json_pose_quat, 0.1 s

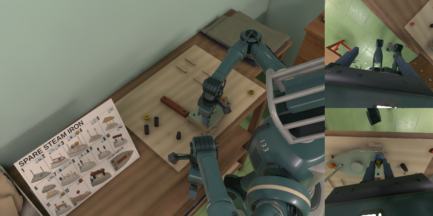R 341 -186 104, 1 0 -100, 21 98 0, 23. L 299 186 266, 0 0 -100, 0 -100 0, 110. Base. Camera 245 739 1361, 18 -58 -79, -95 -31 0
{"right": {"position": [0.341, -0.186, 0.104], "rotation": [0.003, 0.107, 0.994, -0.001], "gripper": 0.023}, "left": {"position": [0.299, 0.186, 0.266], "rotation": [0.000, -1.000, -0.001, 0.000], "gripper": 0.110}, "base": [0.000, 0.000, 0.000]}

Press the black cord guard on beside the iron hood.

{"right": {"position": [0.341, -0.185, 0.103], "rotation": [0.003, 0.107, 0.994, -0.002], "gripper": 0.030}}
